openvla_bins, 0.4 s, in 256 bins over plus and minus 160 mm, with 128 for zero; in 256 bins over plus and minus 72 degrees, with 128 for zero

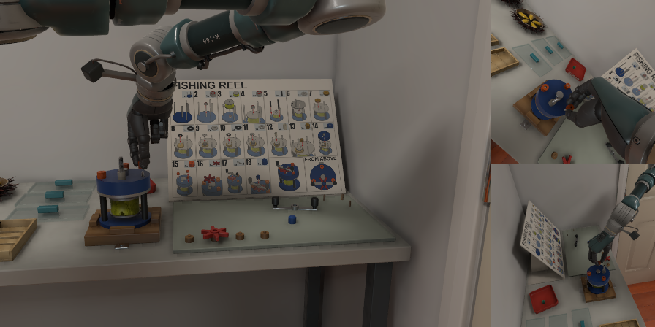R -191 -6 867, -1 97 25, -39 -24 89, 8, tips 15 36 124, 23 58 125, 6 58 125, -10 42 57, -22 41 52. Base. Camera 361, 1 -97 -26

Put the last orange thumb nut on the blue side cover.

128 131 128 128 128 128 0 128 128 128 128 128 128 128 128 128 128 128 128 128 128 128 128 128 128
